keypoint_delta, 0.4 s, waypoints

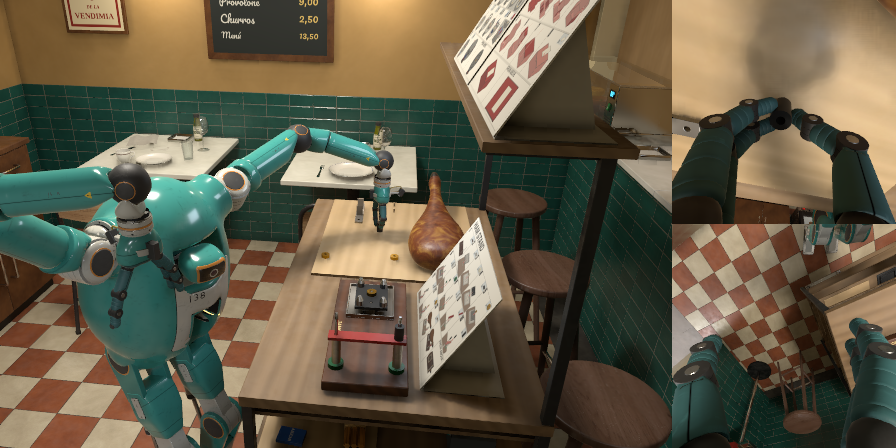R -349 573 877, 0 100 0, 49 0 87, 126, tips 0 -75 146, 12 74 147, -12 74 147. L 169 824 1775, 0 100 -1, 14 -1 -99, 11, tips 0 14 145, 12 -14 146, -12 -14 146. Base. Camera 1767, 1 42 91, 100 -1 0

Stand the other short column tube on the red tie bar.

R500500500i500500500m500500500 L464445355498500510501500488t500491496i500507497m500506498 B500500500
